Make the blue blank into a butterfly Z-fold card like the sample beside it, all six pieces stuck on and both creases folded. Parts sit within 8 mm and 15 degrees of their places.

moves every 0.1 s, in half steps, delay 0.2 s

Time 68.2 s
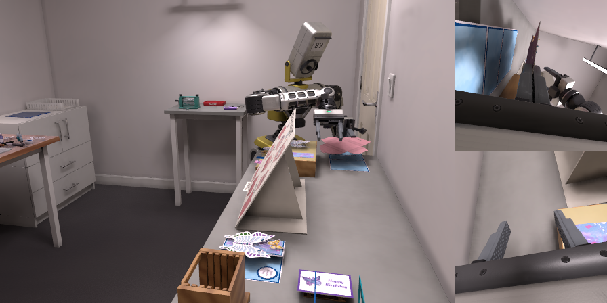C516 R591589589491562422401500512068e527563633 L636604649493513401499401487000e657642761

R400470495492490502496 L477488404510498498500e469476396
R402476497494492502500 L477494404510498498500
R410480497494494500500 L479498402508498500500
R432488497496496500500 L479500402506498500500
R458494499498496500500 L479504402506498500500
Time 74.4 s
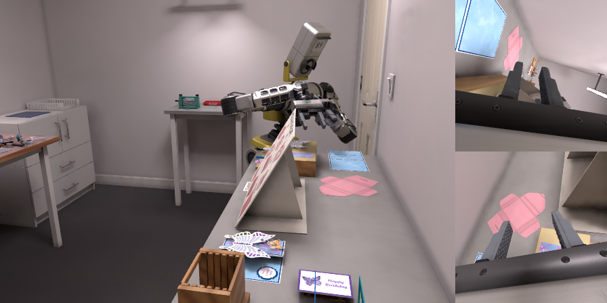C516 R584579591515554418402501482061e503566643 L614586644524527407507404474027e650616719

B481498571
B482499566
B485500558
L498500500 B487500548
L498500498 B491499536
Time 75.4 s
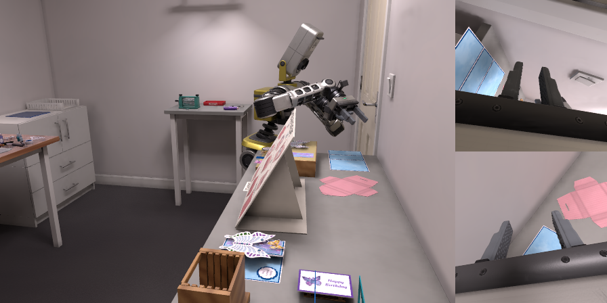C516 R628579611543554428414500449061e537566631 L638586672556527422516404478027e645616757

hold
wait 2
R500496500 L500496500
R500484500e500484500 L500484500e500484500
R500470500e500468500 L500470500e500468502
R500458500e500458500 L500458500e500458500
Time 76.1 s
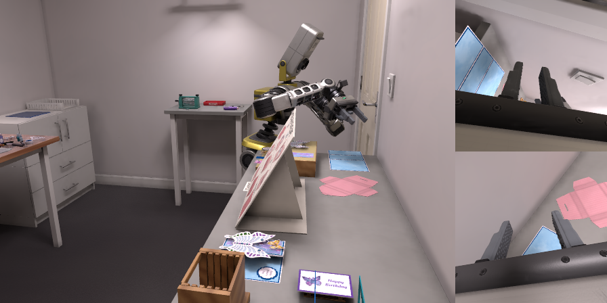C516 R628579611543554428414501449061e537566631 L638585671556527421516404478027e645616756

R500450500e502456500 L500450500e500454496
R500446500e502456500 L500446500e500452494
R500454500e500456500 L500454500e500456498
R500460500e500458500 L500462500e500460502
R500460500e500458500 L500460500e500460502
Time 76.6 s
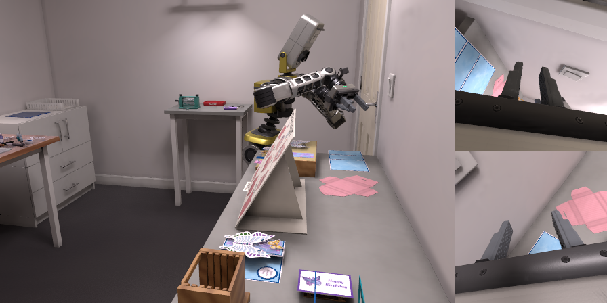C516 R628565611543554428414501449061e537553631 L638571671556527421516404478027e645603755

R500458500e500458500 L500458500e500458500
R500458500e500458500 L500460500e500458500
R500460500e500460500 L500460500e500460500
R500462500e500460500 L500462500e500460502
R500470500e498460500 L500470500e500464506
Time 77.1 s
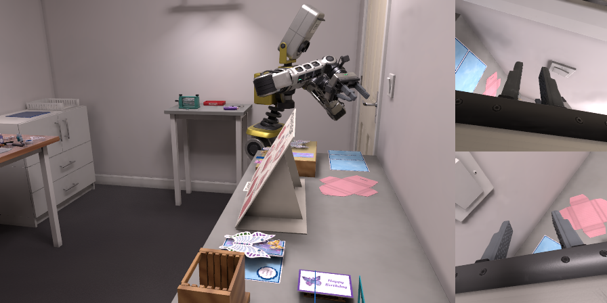C516 R628553611543554428414501449061e537541631 L638560671556527422516404478027e645591756

R500484500e496474500 L500484500e500478508
hold
hold
hold
hold
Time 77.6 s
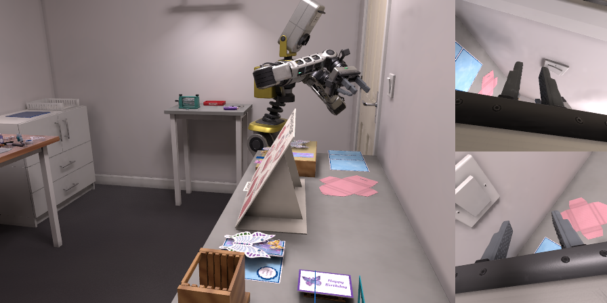C516 R628549611543554428414501449061e537536631 L638556671556527422516404478027e645586757

hold
hold
Re506512498
Re508522496
Re508524496
Re508524498 Le500500500
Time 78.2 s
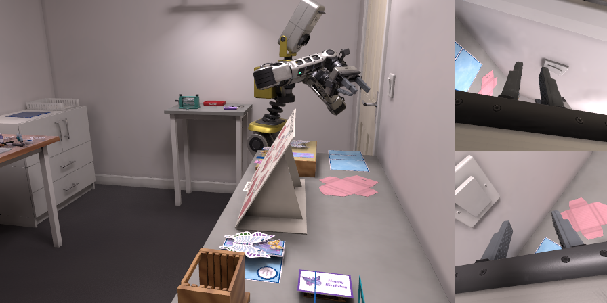C516 R628549611543554428414501449061e537537631 L638556671556527421516404478027e645586757

Re508524500
Re508528500
Re514528500
Re514530500
Re514536500
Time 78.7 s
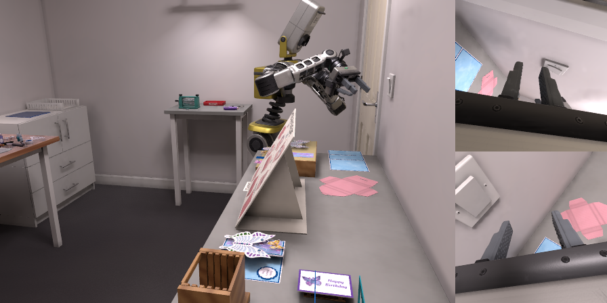C516 R628549611544554428414501449061e539544631 L638556671556527421516404478027e645586756

Re518540502
Re524542504
Re526546506
Re530550508
Re534552510
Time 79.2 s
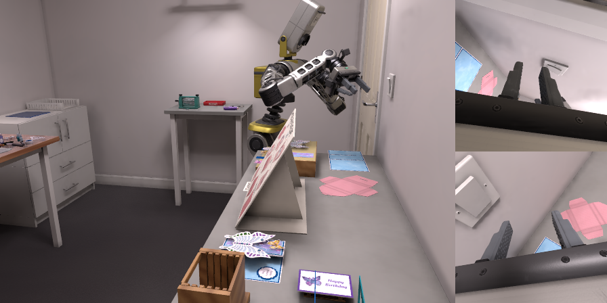C516 R628549611543554428414501448061e544554631 L638556671556527421516404478027e645586757

Re538554515
Re538550517
R498500500
hold
hold
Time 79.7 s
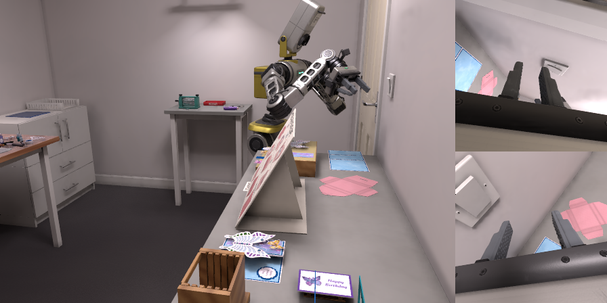C516 R628549611544554428414501448061e553567635 L638556671556527421516404478027e645586756

hold
R494510498502500496497e476496500 L498504502500502500500
R486524498502500492496e446490499 L496510504500504500500
R478532498504500490500e426486501 L494514504498508498500
R476534496506500488500e414474503 L494518506498508498500
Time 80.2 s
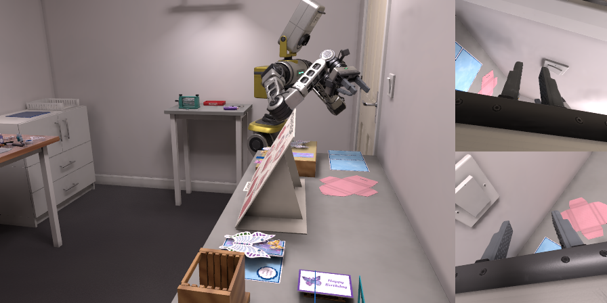C516 R627550611544554428414502449060e551568635 L638556671555527421516404478027e645587757

R474536496506500486500e406464509 L494518506498508500500
R474536498506498486497e410454513 L492518504498508500500
R476532502506496488500e430480519 L492518504498510498500
R476530504506496490500e458536529 L494520506498510498500
R474532502506498490500e473572540 L494522506498510500500
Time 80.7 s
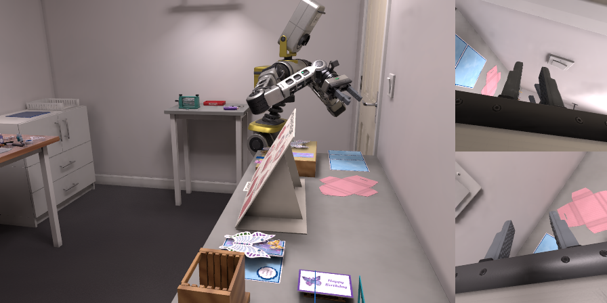C516 R620560610551552432416516448054e525560638 L636561673549525416513403479027e647591764

R470532498506500490500 L492524506498510500500
R466532498506498490497 L492524506498510498500
R452542501510496484500 L488534508496514498500
R432554507514494478500 L484548510494520498500
R416554511516492476500 L482558514492524498500
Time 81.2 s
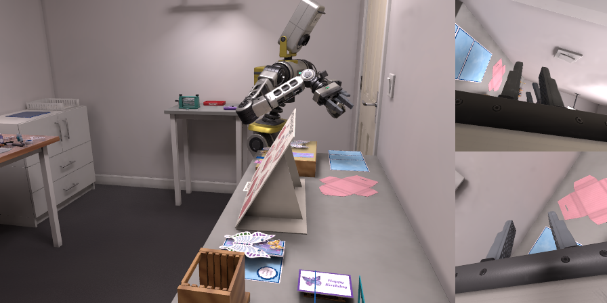C516 R612569610559550437420528447051e517581653 L634568674541522411509403480027e650594773

R410548515516490476495 L482560514492526498500
R408540519518490478500e442516625 L482560512492526498500
R406534523520490480500 L482562510492524498500
R406528527520490482500 L482564508492524498500
R408524533520490482496 L482566508492524498500
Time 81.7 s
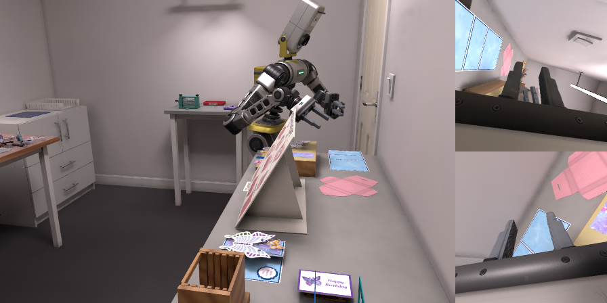C516 R589581614574545450433553448046e501592688 L629583678520515403503401485027e652599792

R407520537522490484500 L484568508492524500500
R407518541522490484500 L484570508492524500500
R411516547524492486500 L484570504492524500500
R413518553526494486495 L484572502492522500500
R415520557528496488500 L486572500492520502500
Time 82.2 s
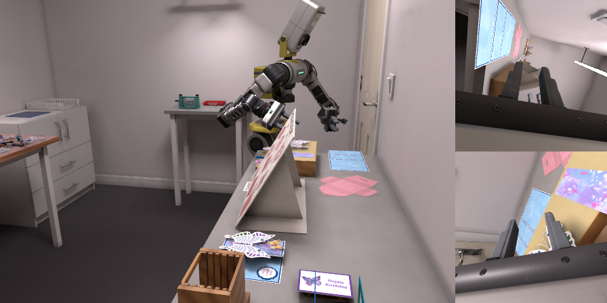C516 R565587623583541464445570454042e497590706 L625600680500508400500400492027e649602802

R419524561528498488500e505492550 L486570498492520502500
R423528565530500490500e519506546 L490562496494516500500
R427532567534504490495e523510544 L494552496496512500500
R435538569536506491500e517498548 L494536496
R443544571534508490500e511488552 L496522496498504500500
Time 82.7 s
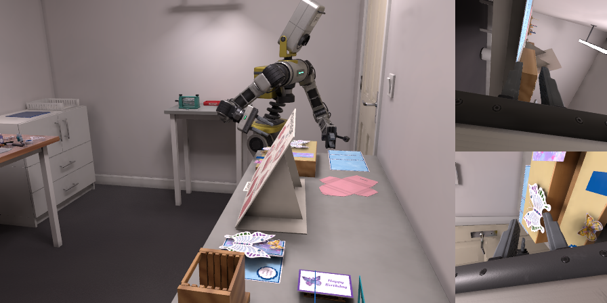C516 R542592638588539475454585473037e498587722 L622619679482501402500400499027e636609805

R457552569532510492500e515486552
R473556562530510494500e519492546
R491550540522506496500 L500500500
R504538518512504498500
R508520506
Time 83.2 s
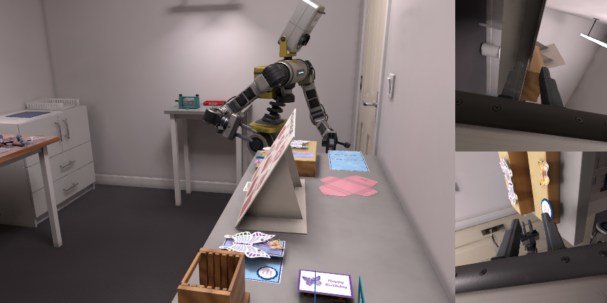C516 R527604656589539478461592504032e503585736 L621625679478500402500400500027e632610803

R504506502
hold
hold
R524518492496498484500
R546534485494498472500e524534484
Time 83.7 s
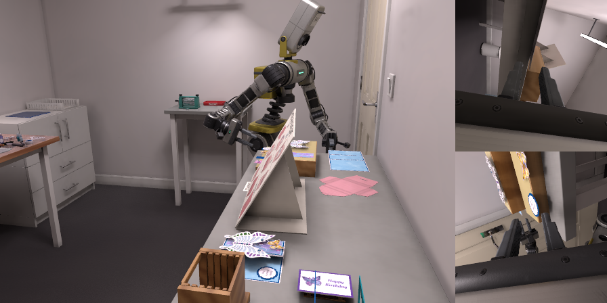C516 R528609659589539478462592509032e505586738 L621625679478500402500400500027e632611803

R544530485496500478500e518524488
R532516490e504504498
R522508496e500498502
R512504498
R506502498
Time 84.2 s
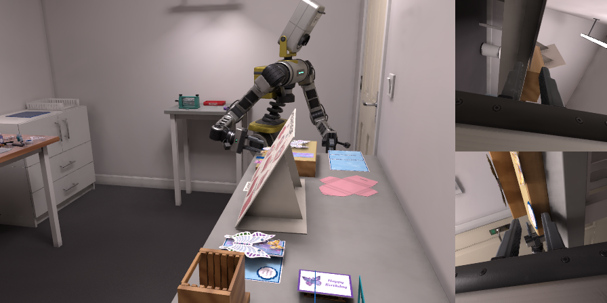C516 R538615656594526478475597506032e508591736 L621625679478500402500400500027e632610803

hold
hold
R498498500498500500492
hold
R500500500500500500492
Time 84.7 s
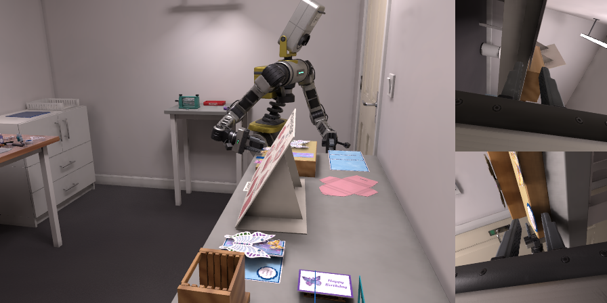C516 R539615656594526478475597506024e508591736 L621625679478500402500400500027e632610803

hold
R500500500500500500493
hold
R500500500500500500497
hold
